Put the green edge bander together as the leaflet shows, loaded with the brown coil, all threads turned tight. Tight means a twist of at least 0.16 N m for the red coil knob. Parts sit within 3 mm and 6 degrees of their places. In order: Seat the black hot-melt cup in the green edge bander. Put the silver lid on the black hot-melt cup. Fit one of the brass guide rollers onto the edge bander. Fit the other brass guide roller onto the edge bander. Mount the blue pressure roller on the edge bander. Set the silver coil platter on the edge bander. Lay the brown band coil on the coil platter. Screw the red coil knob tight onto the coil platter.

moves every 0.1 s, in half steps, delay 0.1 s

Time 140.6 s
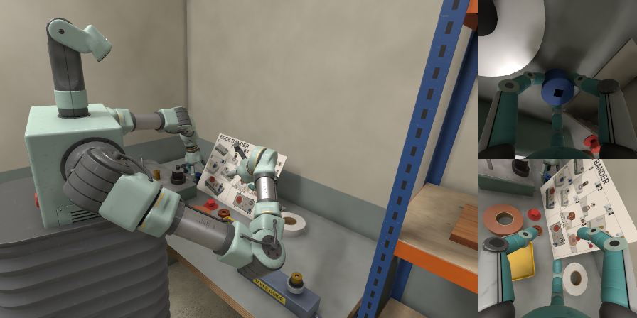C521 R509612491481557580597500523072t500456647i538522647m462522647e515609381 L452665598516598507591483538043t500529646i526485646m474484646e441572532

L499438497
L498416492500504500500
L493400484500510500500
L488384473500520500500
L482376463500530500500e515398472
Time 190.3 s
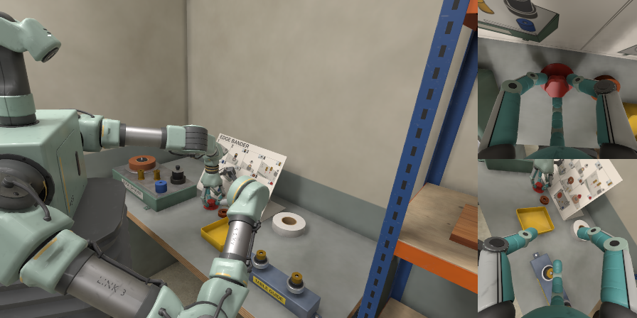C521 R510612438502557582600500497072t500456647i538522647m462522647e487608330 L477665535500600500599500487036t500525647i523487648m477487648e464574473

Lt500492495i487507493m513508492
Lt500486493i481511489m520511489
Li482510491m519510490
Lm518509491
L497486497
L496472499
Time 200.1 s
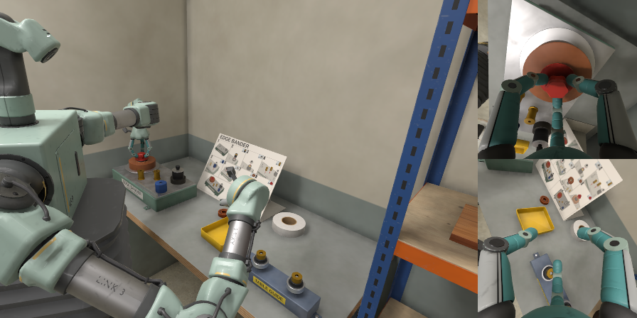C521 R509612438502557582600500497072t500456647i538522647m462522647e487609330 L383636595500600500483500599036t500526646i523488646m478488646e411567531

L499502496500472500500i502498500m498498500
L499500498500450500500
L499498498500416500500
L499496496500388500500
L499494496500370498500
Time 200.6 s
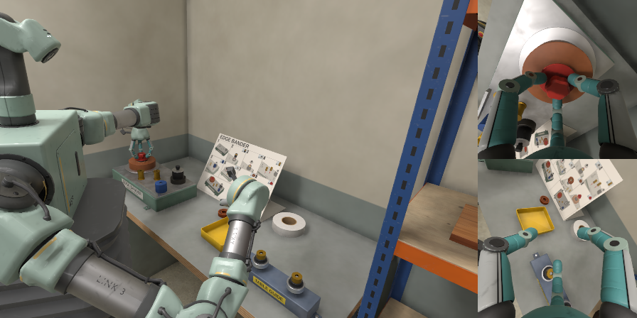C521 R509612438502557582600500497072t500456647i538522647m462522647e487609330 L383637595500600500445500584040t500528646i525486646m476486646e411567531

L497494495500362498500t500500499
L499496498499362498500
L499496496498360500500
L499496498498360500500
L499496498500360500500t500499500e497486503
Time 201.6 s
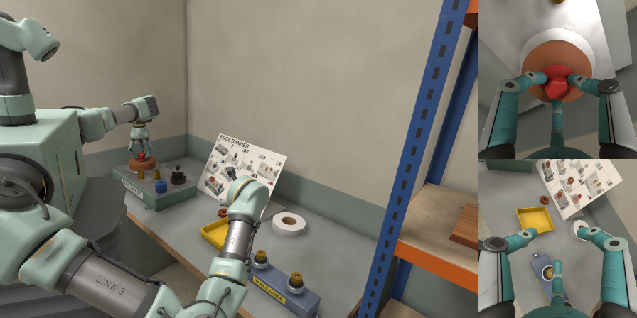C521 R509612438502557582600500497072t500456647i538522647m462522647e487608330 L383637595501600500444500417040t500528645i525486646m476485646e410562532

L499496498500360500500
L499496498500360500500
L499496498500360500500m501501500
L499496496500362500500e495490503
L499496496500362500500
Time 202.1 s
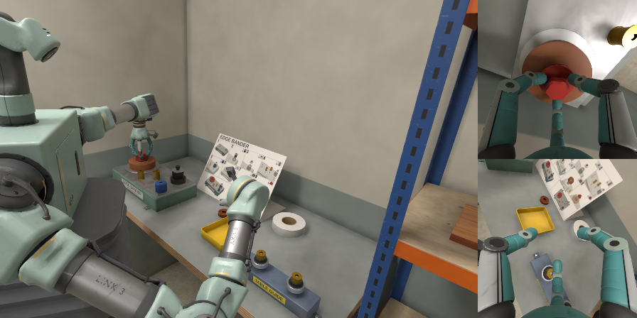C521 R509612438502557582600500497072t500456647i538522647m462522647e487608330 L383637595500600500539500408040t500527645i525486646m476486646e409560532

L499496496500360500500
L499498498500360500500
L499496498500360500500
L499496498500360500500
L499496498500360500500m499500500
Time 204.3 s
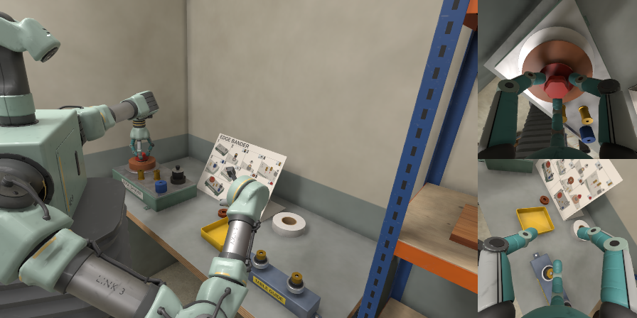C521 R509612438502557582600500497072t500456647i538522647m462522647e487608330 L383636595501600500578499563043t500529646i526485646m474485646e409558532

hold
L499496498500506500500i501499500m504502500
L499496496500510500500t500501500m504502500
L499496496500528500500m504502500e498500501
L499498496500550500500t500498499i497502499m503502499
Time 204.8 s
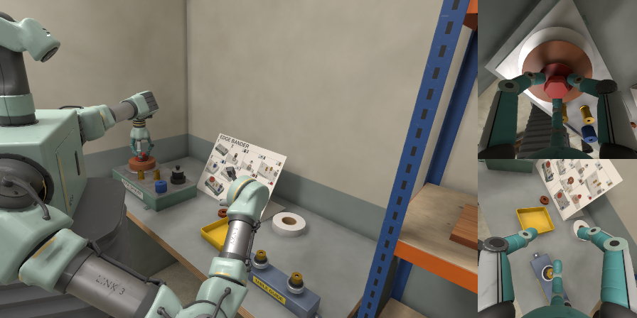C521 R509612438502557582600500497072t500456647i538522647m462522647e487608330 L383636594500600500581500558039t500527646i526485646m478488647e409558532

L499498498500584500500t500493498i491506497m508504496
L497498497502610500500t500488496i485509494m513507493
L499496498502630499500t500490497i487509495m513506494e500504502
L499496498502636500500i487509495m514506494
L499496498500640500500t500490496i486510494m515506493
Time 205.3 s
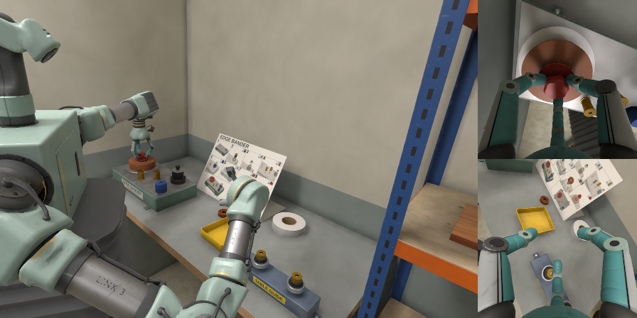C521 R509612438502557582600500497072t500456647i538522647m462522647e487609330 L383637594501600500599499488034t500524646i523485646m479490646e409559532

L500496498500640500500t500489495i484511493m517507492
L500496498500640500500t500487495i483512492m519508491
L500496498500640498500e500506498
L502496499502640499500
L502496499502640499500
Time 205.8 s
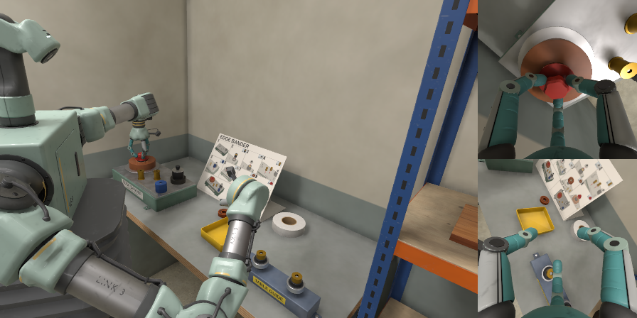C521 R509612438502557582600500497072t500456647i538522647m462522647e487608330 L382637594500600500545500411034t500524646i523485646m479490646e409560532

L503496497502640500500
L505496497500640500500e500508500
L505496497500640500500
L505496495500640500500
L503496495500640498500i484513492m519506491
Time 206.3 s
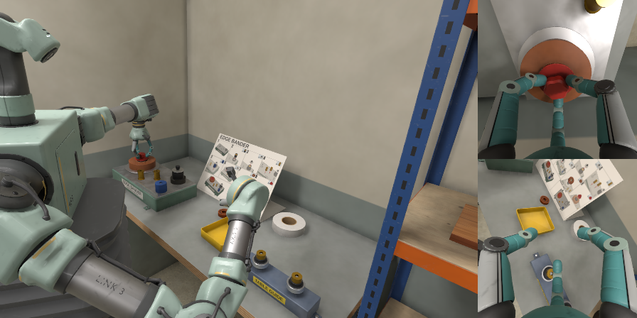C521 R509612438502557582600500497072t500456647i538522647m462522647e487609330 L382637595500600500450500413034t500524646i522485646m479490646e409561532

L504496493500640500500
L504496493500640500500
L504496493500640500500m521507491e504508499
L504496493500640498500
L504496493500640498500
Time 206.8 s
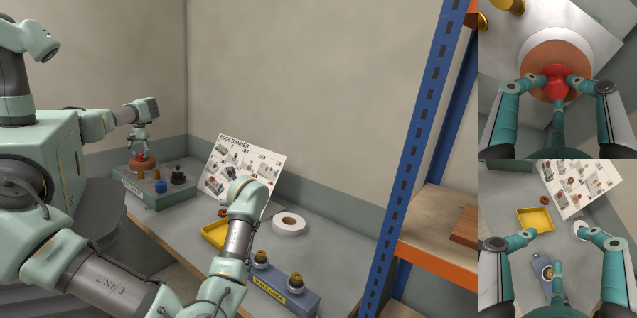C521 R509612438502557582600500497072t500456647i538522647m462522647e487609330 L382637595500600500400500494034t500524646i522485646m478490646e410563532

L502496490500640500500
L502496490500640500500i485513492m521505490
L500496490500640500500
L500496492500636500500
L498496491500622500500m520504491
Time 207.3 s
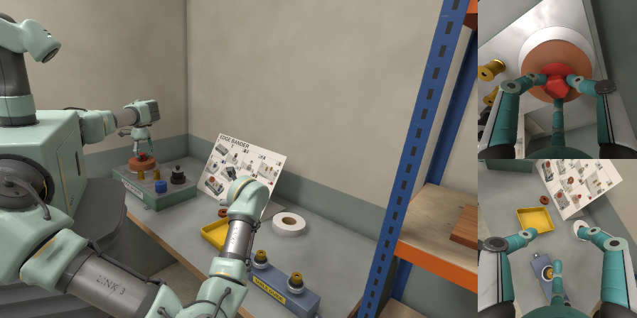C521 R510612438502557582600500497072t500456647i538522647m462522647e487609330 L383637595500600501440500580034t500525646i523487646m479490646e411566531

L498496491500600500500
L498496493500566500500
hold
Lt499486494i483510492m518505492
hold
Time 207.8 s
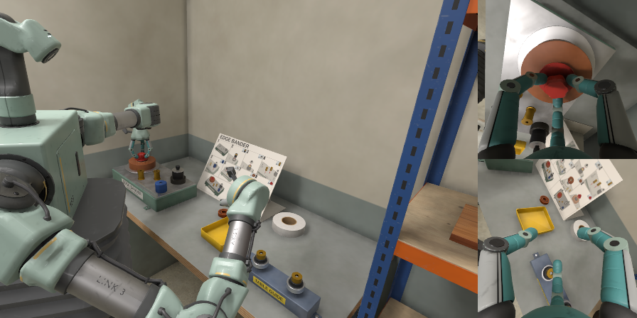C521 R510612438502557582600500497072t500456647i538522647m462522647e487609330 L383637595500600501482499598034t500525646i524487646m480489646e412568531

hold
L496496493498498500500t500489496i487508495m514504495
L496496493498496500500t500496499i495503499m505502499
L496496493498494500500t500501500i501500500m499500500
L496496493500488500500t500502500i502499500m498499500
L496496493500470500500t500502500i502498500m498498500
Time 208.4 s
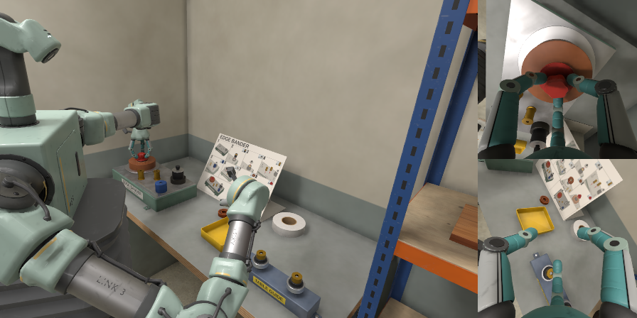C521 R510612438502557582600500497072t500456647i538522647m462522647e487609330 L383637595501600500480500598038t500527646i525486646m478489646e411568531

L497496495500448500500
L497496495498414500500i500500499m500499499e496488501
L499498498498388500500t500500499
L497496497498370500500i499501500
L499496498500364500500
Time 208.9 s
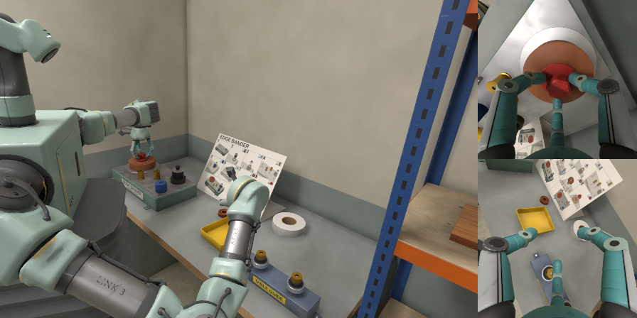C521 R509612438502557582600500497072t500456647i538522647m462522647e487609330 L383637595501600500429501570041t500529646i526486645m477487646e411566531

L497496497500360500500
L499496496500360500500e497484503
L497496497500360500500
L497496495500360500500
L497496497500360500500m501502500
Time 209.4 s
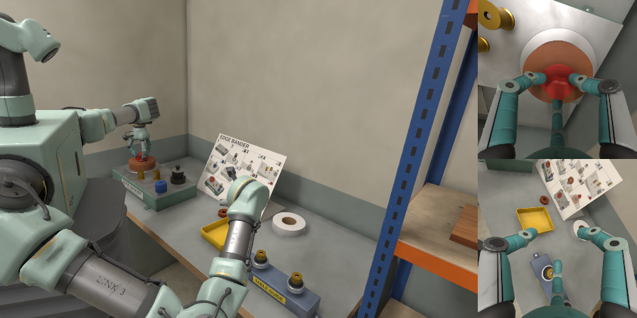C521 R510612438502557582600500497072t500456647i538522647m462522647e487608330 L383637595500600500402501479041t500529646i525486646m476486646e410563532

L497496495498360500500m501503500
L497496497498360500500
L499496496498360500500
L499496496500360500500m502503499
L499496496500360500500m502503499
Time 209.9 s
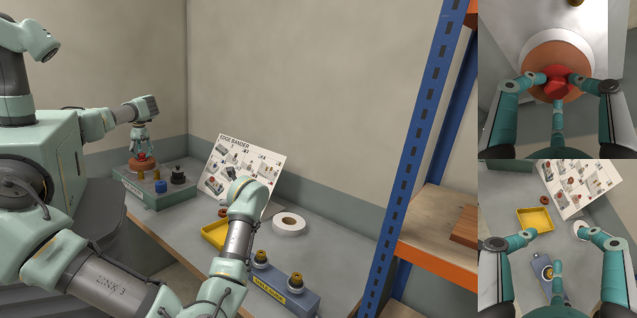C521 R509612438502557582600500497072t500456647i538522647m462522647e487609330 L382637595500600500464500407041t500529646i525486646m476487646e409561532

L499496496500360500500m503503499e495492503
L499496498500360500500m503502499
L499496498500360500500
L499498498500360500500
L499498496500360500500
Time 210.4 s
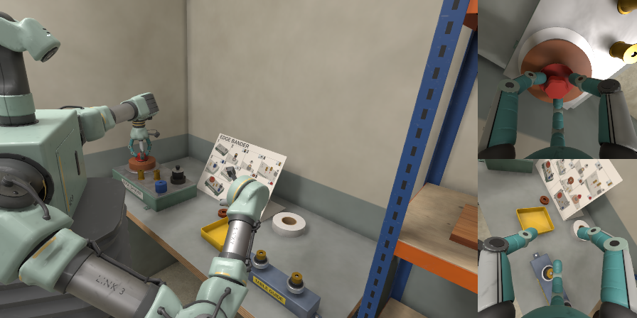C521 R509612438502557582600500497072t500456647i538522647m462522647e487608330 L382637594500600500559500419040t500529646i526486646m477488646e409560532

L499496496500360500500m502501499
L499496496500360500500
L499496498500360500500e494490501
L497496497500360500500m501501499
L497496497500364500500
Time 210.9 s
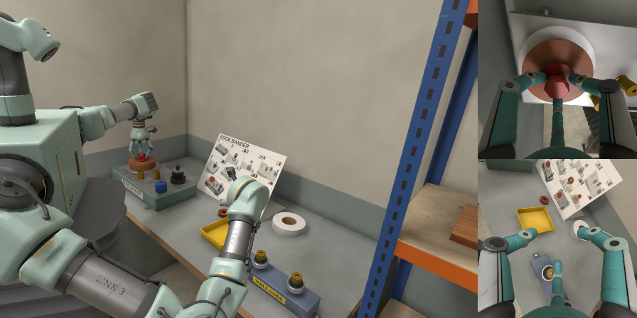C521 R510612438502557582600500497072t500456647i538522647m462522647e487609330 L382637594500600500600500505039t500529646i526486646m478488645e408558532

L499496498500378500500m500501500
L499496498500400500500
L499496498500436500500m499500500
L499496498500466500500t500499500
hold
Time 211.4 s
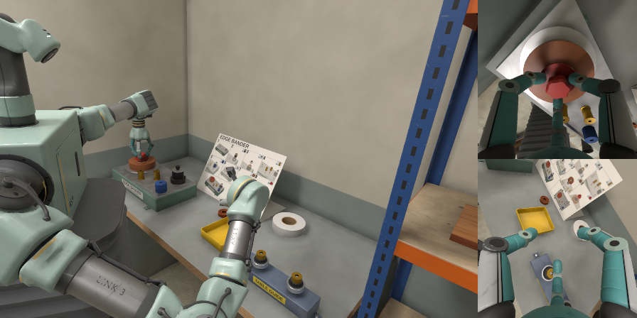C521 R510612438502557582600500497072t500456647i538522647m462522647e487609330 L382637594500600500577500564040t500529646i526486646m477488645e408558532

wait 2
Lm500500501
Lt500502501i496501501m502500502
L497496495500502498500
L497496495500504498500i496502500m504501500
L499496498500506500500i495503500m504502500
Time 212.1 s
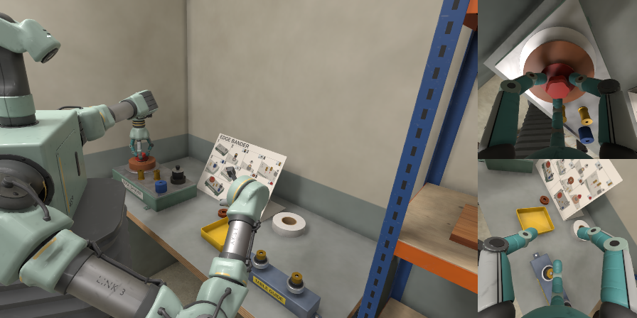C521 R509612438502557582600500497072t500456647i538522647m462522647e487609330 L382637594501600500576500565039t500530647i523487647m478488647e408558532

L499496498500518500500t500494498i493504497m507504497
L499498498502538500500t500488496i486508493m514508493
L499498498502568500500t500484494i481511489m520511489
L500496498502600500500
L501496496500624500500t500486495
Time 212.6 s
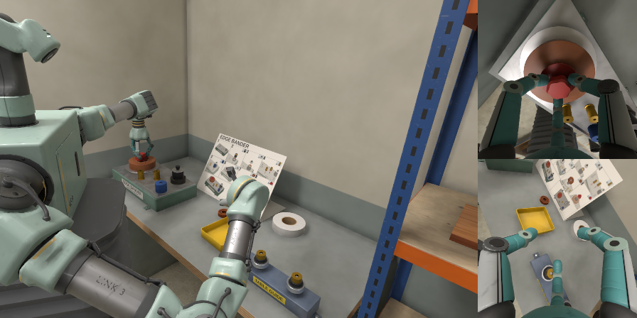C521 R509612438502557582600500497072t500456647i538522647m462522647e487609330 L382637594500600500590500544034t500528646i520488646m479489646e408558532

L501496496500636500500m519509490e500504500
L499496496500640500500i482512490
L499496496500640500500
L499496494500640500500
L499496494500640500500
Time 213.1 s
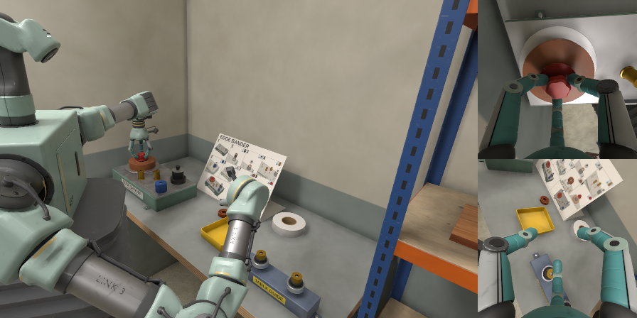C521 R509612438502557582600500497072t500456647i538522647m462522647e487609330 L382637595500600500588500452034t500527646i521487646m480488646e408559532

L499496494500640498500
L499496494500640500500e500506500
L500496492500640500500
L498496491500642500500
L498496491500642500500
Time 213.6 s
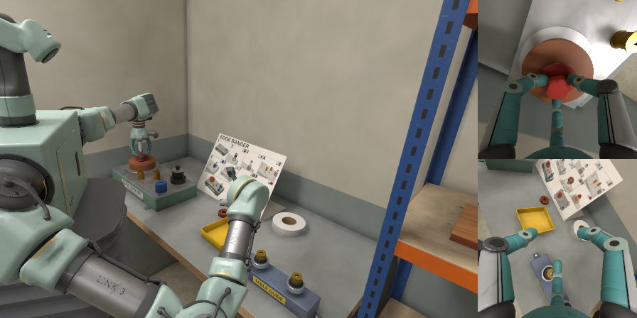C521 R509612438502557582600500497072t500456647i538522647m462522647e487609330 L382637595500600500509500400034t500526645i521486646m480487646e409560532

L498496491500642500500
L498496491500640500500
L496496491500640500500
L496496493500640500500
L496496493500640500500e500510500
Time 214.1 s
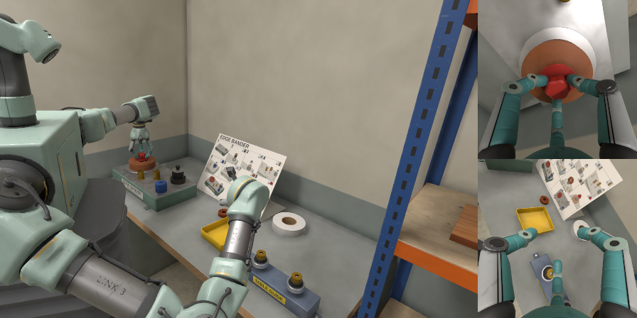C521 R510612438502557582600500497072t500456647i538522647m462522647e487609330 L383637595501600500421501439034t500526645i520486646m479487646e410563532

L496496493500640500500
L496496493500640500500
L494496492502640500500
L496496493502640500500
L493496494502640500500
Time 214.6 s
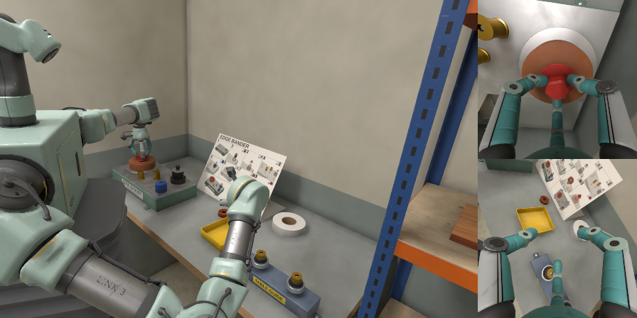C521 R510612438502557582600500497072t500456647i538522647m462522647e487609330 L383637595501600500406501533034t500526646i520486646m479488646e411565531

L493496494500640502500t500489495m521510489e498514501
L493496494500630502500
L495494495500614500500
L495494497500584500500
L495494497500548500500
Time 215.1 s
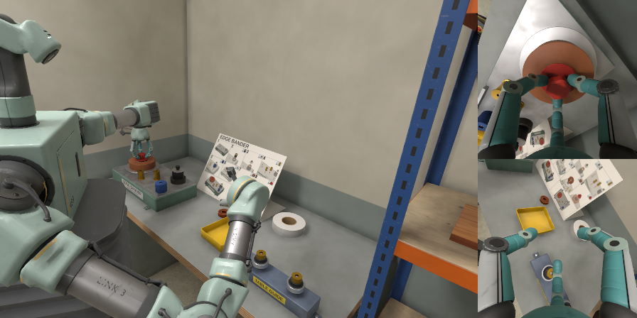C521 R510612438502557582600500497072t500456647i538522647m462522647e487609330 L383637594501600500469501595034t500527645i520487646m480488646e411567531

hold
hold
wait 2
Lt500494498i491506496m511505496
L495494497502496500500t500501500i499500500m501500500
L495494497502494500500t500501500i501499500m499499500
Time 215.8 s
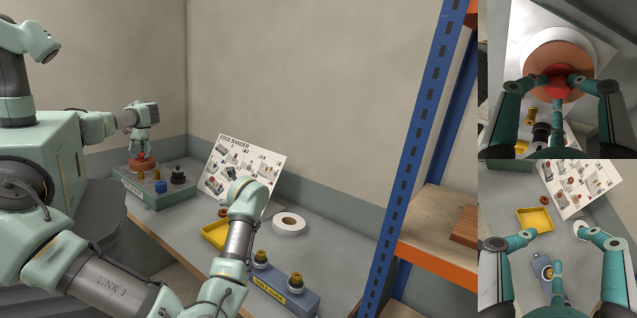C521 R510612438502557582600500497072t500456647i538522647m462522647e487609330 L383637594501600500483501599034t500528645i520487646m479488646e411568531

L495496497500488500500t500502500i502499500m498499500
L497496497500472500500
L497496497500448500500
L499496498500416500500t500499500
L499496498500388500500t500498500m501501499
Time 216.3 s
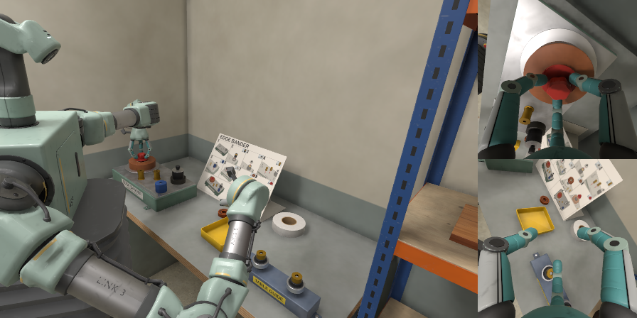C521 R509612438502557582600500497072t500456647i538522647m462522647e487609330 L382637594500600500465500594040t500530646i522486646m476485647e411567531

L499496498500370500500m502502499
L499498498500362500500
L497498497498360500500m502503499e491484504
L496496499500360500500
L497496497500360500500
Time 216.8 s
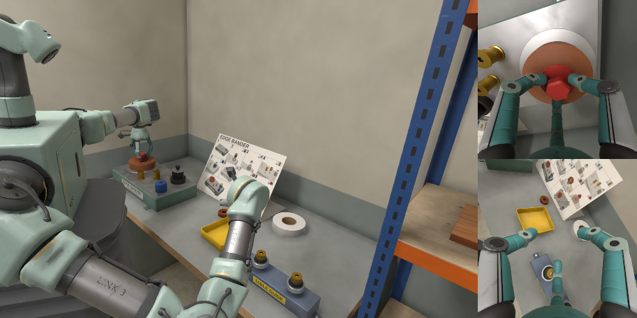C521 R510612438502557582600500497072t500456647i538522647m462522647e487609330 L382637595500600500404500529039t500528646i522486646m476485647e410564532

L499496498500360500500m502504498
L499496496500360500500
L499496498500360500500
L499496498500360500500m503503499
L499496498500360498500
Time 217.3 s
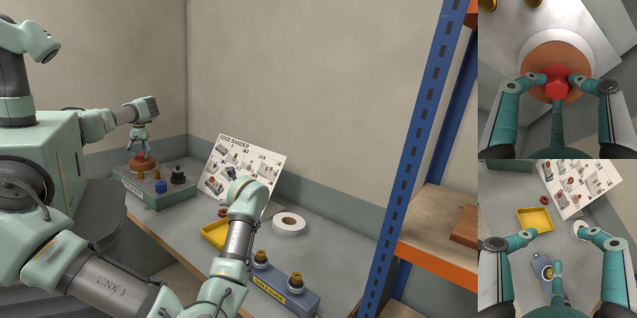C521 R510612438502557582600500497072t500456647i538522647m462522647e487609330 L382637595500600500424500436039t500528646i524486647m476487646e410562532

L499496498499360498500i498500499m503503499
L499496498499360498500e492488500
L499496498498360500500m502503500
L497496497500360500500i497500499m502502500
L497496495500360500500
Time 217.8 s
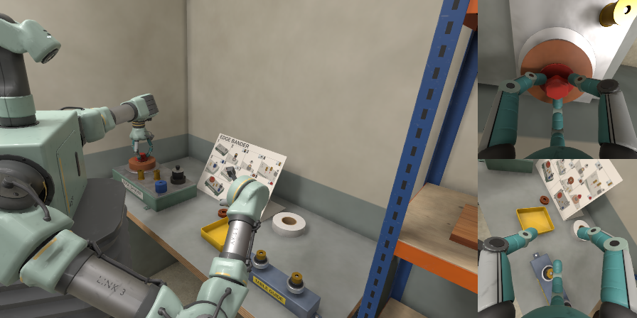C521 R509612438502557582600500497072t500456647i538522647m462522647e487608330 L382637595501600500512500401038t500528646i524485646m478488646e408560532

L499496496500360500500
L499496498500360500500m501501500
L499496498498360500500
L499496498500360500500i497501500m501500500
L499496498500360500500m500500499e495496503
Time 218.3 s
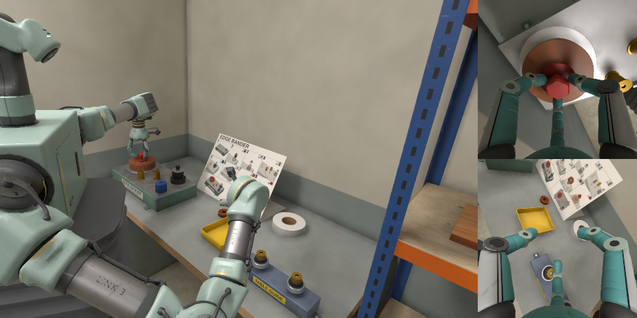C521 R510612438502557582600500497072t500456647i538522647m462522647e487609330 L382637595501600500590499456038t500529646i523485646m478488646e408560532

L499496498500360500500
L499496498500364500500t500498499
L499496498500378500500m500501500
L499496498500400500500i500500499
L499496498500434500500t500497499i501500500
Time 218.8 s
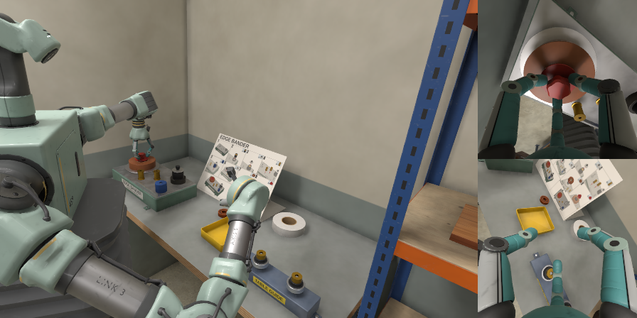C521 R510612438502557582600500497072t500456647i538522647m462522647e487609330 L382637595500600500588500547038t500529646i521486646m477487646e408559532

hold
hold
Li501500500
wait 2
Lt500502501i497503500m499500500
L499498498500502500500t500503501
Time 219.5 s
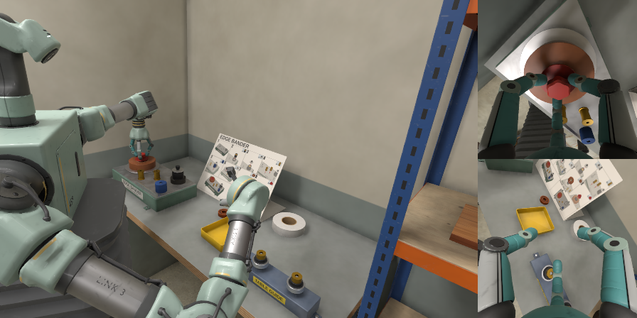C521 R509612438502557582600500497072t500456647i538522647m462522647e487609330 L382637595500600500577500564038t500529646i522487646m476486646e408559532

L499498498500506500500i497502501
L501498496500510498500t500500501i500501500
L501496496500528498500t500494498i494504497m508505497
L501496496500550498500t500487496i486508493m515509494
L500496498502584500500t500485494i482511490m519510491e500502502
L499496498502612500500t500487495m517509492
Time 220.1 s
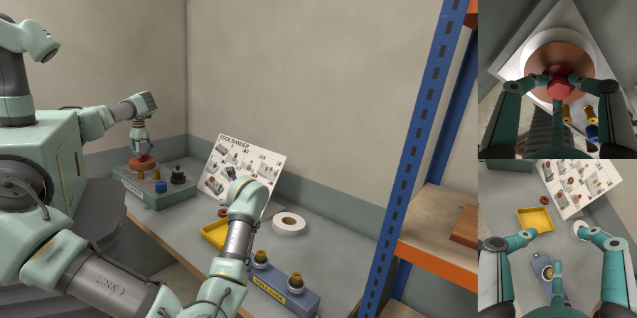C521 R509612438502557582600500497072t500456647i538522647m462522647e487609330 L382637595501600500587499549034t500527646i519488646m478488645e407559532

L499494496502630500500t500492497i489508494m512506495
L499494496500638500500i489508495
L499494496500640500500
L499494496500640500500t500491496i487509493m513507494e500506498
L498494493502640500500t500489496i484510492m515508493
